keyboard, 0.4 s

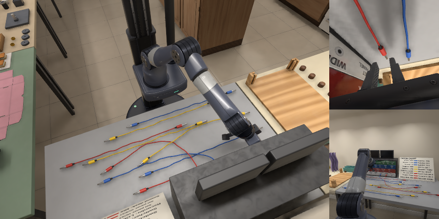R 351 830 404, 57 81 10, -29 9 95, 27. Base. Camera 886, -5 82 58, 100 6 0

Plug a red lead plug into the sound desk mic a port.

> d3 f16 q2 x5
